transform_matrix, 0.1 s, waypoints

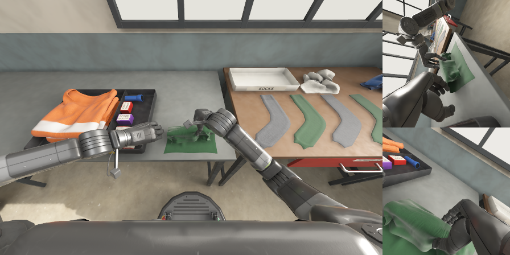R 451 -24 64, 9 18 -98, 98 18 12, 37, tips 21 4 124, 22 58 128, 3 54 128, -13 54 122, -27 49 109. L 382 169 80, 58 0 -81, -17 98 -12, 35, tips 15 -22 124, 21 -72 125, 4 -72 125, -12 -72 122, -28 -74 109. Base. Head 0 52. Camera 90 2 561, 58 0 -82, 0 -100 0
right matrix: -0.199 0.976 0.089 0.451 0.966 0.180 0.184 -0.024 0.164 0.123 -0.979 0.064; gripper: 0.037; thumb: 0.021 0.004 0.124; index: 0.022 0.058 0.128; middle: 0.003 0.054 0.128; ring: -0.013 0.054 0.122; little: -0.027 0.049 0.109
left matrix: -0.793 -0.172 0.584 0.382 -0.210 0.978 0.003 0.169 -0.572 -0.121 -0.811 0.080; gripper: 0.035; thumb: 0.015 -0.022 0.124; index: 0.021 -0.072 0.125; middle: 0.004 -0.072 0.125; ring: -0.012 -0.072 0.122; little: -0.028 -0.074 0.109
base: 0.000 0.000 0.000
head: 0.002 0.908

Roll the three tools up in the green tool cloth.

right matrix: -0.207 0.973 0.104 0.439 0.964 0.185 0.193 -0.026 0.169 0.140 -0.976 0.065; gripper: 0.023; thumb: 0.020 0.059 0.109; index: 0.018 0.027 0.114; middle: 0.006 0.037 0.119; ring: -0.012 0.050 0.120; little: -0.028 0.050 0.109
left matrix: -0.794 -0.166 0.585 0.382 -0.206 0.979 -0.002 0.169 -0.573 -0.122 -0.811 0.079; ring: -0.013 -0.071 0.122
base: 0.001 0.000 0.000
head: -0.003 0.908
